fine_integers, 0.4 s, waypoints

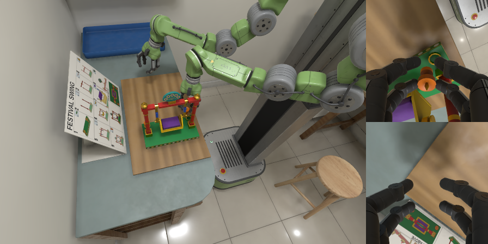R 587 -351 119, 32 -10 -94, -60 75 -28, 35, tips 18 -26 146, 18 25 147, -18 26 147, -18 -26 147. L 439 -54 107, 9 14 -99, -85 53 0, 17, tips 18 17 147, 18 -16 146, -18 -19 147, -18 19 147. Base. Camera 658 455 813, -21 -51 -84, -96 26 8
58740,-35143,11914,-9767,26763,-2948,3524,1832,-2579,14635,1842,2545,14681,-1842,2555,14661,-1842,-2590,14650,43880,-5399,10736,-14514,26131,1223,1697,1835,1681,14683,1842,-1617,14643,-1842,-1887,14704,-1842,1924,14716,0,0,0

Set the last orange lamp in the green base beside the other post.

58739,-35115,11924,-9769,26763,-2958,3526,1833,-2587,14634,1842,2545,14697,-1842,2579,14652,-1842,-2572,14644,42329,-4971,8064,-15000,25901,1218,1719,1836,1679,14687,1842,-1627,14614,-1842,414,13803,-1842,-382,13815,4,-12,3
